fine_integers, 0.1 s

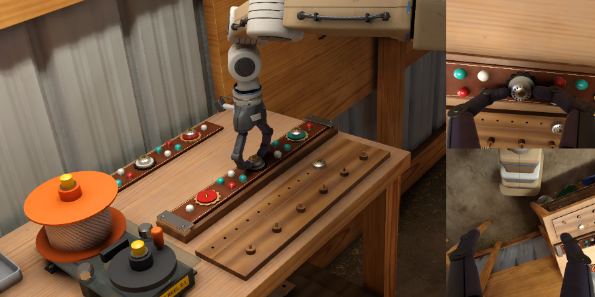R 284 16 303, 0 0 -100, 0 100 0, 126, tips 0 -74 146, 0 74 147. L 429 470 36, 0 0 -100, 54 -84 0, 34, tips 0 26 130, 0 -25 130. Base. Camera -618 887 717, 83 -28 -49, -37 -92 -11
28436,1648,30348,0,-31395,38,12610,0,-7438,14612,0,7363,14674,42908,47038,3567,-30105,-8841,44,3421,0,2614,13001,0,-2467,13025,0,0,0

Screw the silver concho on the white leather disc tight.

28441,1631,30336,1,-31397,40,12610,0,-7436,14613,0,7361,14675,42948,46984,3571,-26804,-16350,72,3409,0,2608,13010,0,-2425,13023,-2,1,1
